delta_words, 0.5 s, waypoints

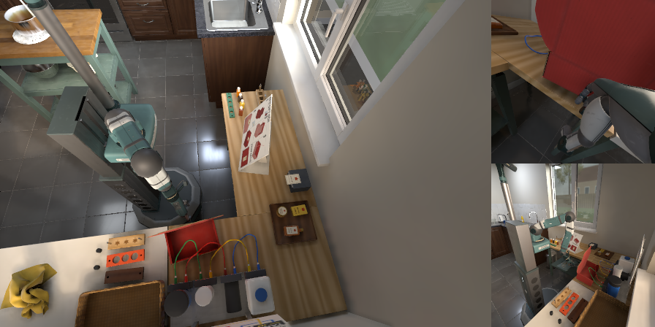R -229 1231 306, 31 95 10, 26 2 -97, 34, tips 15 13 110, 15 80 110, 6 44 74. Base. Camera 2037, 6 89 44, 100 -6 0

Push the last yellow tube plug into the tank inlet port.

R right 4 down 4 near 12 open 1t501499500i500500500m500500500 B500500500
